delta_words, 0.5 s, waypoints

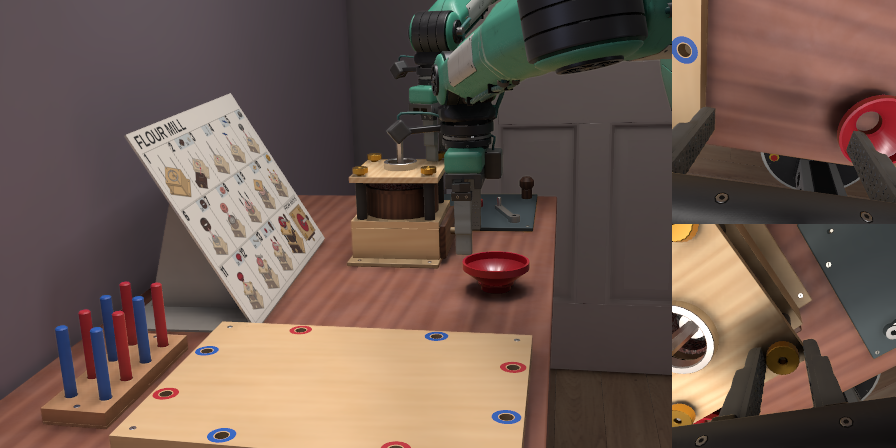R 166 288 1504, 0 100 0, 62 0 78, 32. L 162 328 1124, 0 100 0, 25 0 97, 110. Base. Camera 1253, -1 26 96, 100 6 0

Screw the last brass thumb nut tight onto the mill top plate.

R up 1 ccw 63 L right 0 B500500500
